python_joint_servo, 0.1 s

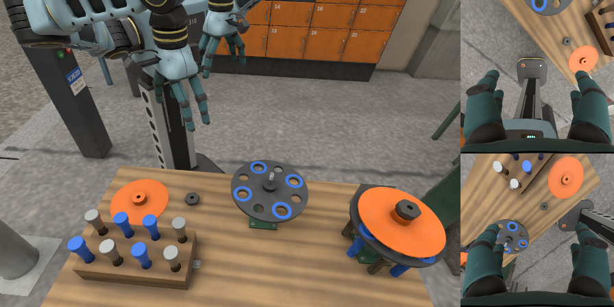R joints 126 46 -106 83 -67 103 38, 500 -264 1151, 0 0 -100, -100 4 0, 112, tips 19 -66 131, 19 66 131, -19 66 131, -19 -66 131. L joints 124 1 -92 73 -57 98 -16, 405 -71 1162, 0 0 -100, 0 -100 0, 112, tips 19 66 131, 19 -66 131, -19 -66 131, -19 66 131. Torso joints 685. Base. Camera 897 -486 1441, -53 49 -69, 67 74 2
right.servo_j([2.199, 0.804, -1.849, 1.441, -1.168, 1.804, 0.661])
right.gripper.move(0.112)
right.move_thumb(0.019, -0.066, 0.131)
right.move_index(0.019, 0.066, 0.131)
right.move_middle(-0.019, 0.066, 0.131)
right.move_ring(-0.019, -0.066, 0.131)
left.servo_j([2.165, 0.010, -1.610, 1.272, -0.991, 1.710, -0.279])
left.gripper.move(0.112)
left.move_thumb(0.019, 0.066, 0.131)
left.move_index(0.019, -0.066, 0.131)
left.move_middle(-0.019, -0.066, 0.131)
left.move_ring(-0.019, 0.066, 0.131)
torso.move(0.685)
base.move(0.000, 0.000, 0.000)

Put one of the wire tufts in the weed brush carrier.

right.servo_j([2.200, 0.807, -1.850, 1.443, -1.169, 1.805, 0.660])
left.servo_j([2.166, 0.007, -1.610, 1.270, -0.991, 1.710, -0.278])
base.move(0.050, 0.035, -0.109)
